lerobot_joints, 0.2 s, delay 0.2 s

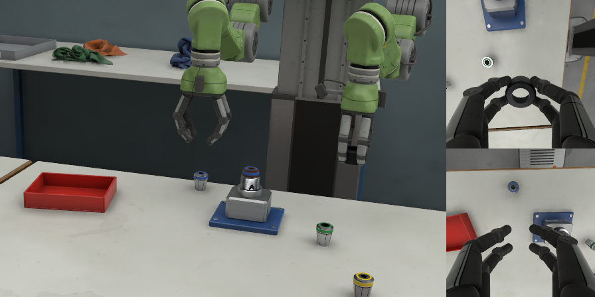R joints 2 -11 59 66 116 152 24, 491 -216 161, -1 0 -100, 0 100 0, 29, tips 18 -22 146, 18 23 146, -18 23 146, -18 -23 146. L joints -13 -2 49 69 116 153 121, 502 101 159, 0 -1 -100, -99 12 0, 30, tips 19 23 146, 18 -23 146, -18 -24 146, -18 24 146. Torso joints 847. Base. Camera 1787 73 544, -94 -18 -30, -20 98 5
{"right_j1.pos": 2.4, "right_j2.pos": -11.0, "right_j3.pos": 58.8, "right_j4.pos": 66.3, "right_j5.pos": 116.4, "right_j6.pos": 151.8, "right_j7.pos": 24.3, "right_grip.pos": 23, "right_thumb_x.pos": 18.4, "right_thumb_y.pos": -22.4, "right_thumb_z.pos": 146.4, "right_index_x.pos": 18.4, "right_index_y.pos": 22.7, "right_index_z.pos": 146.5, "right_middle_x.pos": -18.4, "right_middle_y.pos": 22.6, "right_middle_z.pos": 146.5, "right_ring_x.pos": -18.4, "right_ring_y.pos": -22.7, "right_ring_z.pos": 146.5, "left_j1.pos": -12.7, "left_j2.pos": -2.5, "left_j3.pos": 48.6, "left_j4.pos": 68.8, "left_j5.pos": 115.6, "left_j6.pos": 153.5, "left_j7.pos": 121.4, "left_grip.pos": 23, "left_thumb_x.pos": 19.1, "left_thumb_y.pos": 22.6, "left_thumb_z.pos": 145.8, "left_index_x.pos": 18.4, "left_index_y.pos": -23.0, "left_index_z.pos": 146.0, "left_middle_x.pos": -18.4, "left_middle_y.pos": -23.9, "left_middle_z.pos": 146.0, "left_ring_x.pos": -18.4, "left_ring_y.pos": 24.2, "left_ring_z.pos": 146.0, "t1.pos": 847.5, "forward.pos": 0.0, "left.pos": 0.0, "turn_left.pos": 0.0}

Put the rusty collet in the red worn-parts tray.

{"right_j1.pos": -8.5, "right_j2.pos": -0.7, "right_j3.pos": 50.2, "right_j4.pos": 64.1, "right_j5.pos": 118.2, "right_j6.pos": 150.0, "right_j7.pos": 36.7, "right_grip.pos": 23, "right_thumb_x.pos": 18.4, "right_thumb_y.pos": -22.7, "right_thumb_z.pos": 146.5, "right_index_x.pos": 18.4, "right_index_y.pos": 22.6, "right_index_z.pos": 146.0, "right_middle_x.pos": -18.4, "right_middle_y.pos": 22.6, "right_middle_z.pos": 146.0, "right_ring_x.pos": -18.4, "right_ring_y.pos": -22.7, "right_ring_z.pos": 146.0, "left_j1.pos": -6.4, "left_j2.pos": -9.3, "left_j3.pos": 57.6, "left_j4.pos": 65.9, "left_j5.pos": 116.7, "left_j6.pos": 151.5, "left_j7.pos": 116.5, "left_grip.pos": 12, "left_thumb_x.pos": 18.0, "left_thumb_y.pos": 6.9, "left_thumb_z.pos": 140.0, "left_index_x.pos": 19.4, "left_index_y.pos": 0.8, "left_index_z.pos": 137.0, "left_middle_x.pos": -17.4, "left_middle_y.pos": 0.9, "left_middle_z.pos": 136.2, "left_ring_x.pos": -17.4, "left_ring_y.pos": -1.5, "left_ring_z.pos": 136.1, "t1.pos": 843.2, "forward.pos": 0.0, "left.pos": -0.1, "turn_left.pos": 0.0}
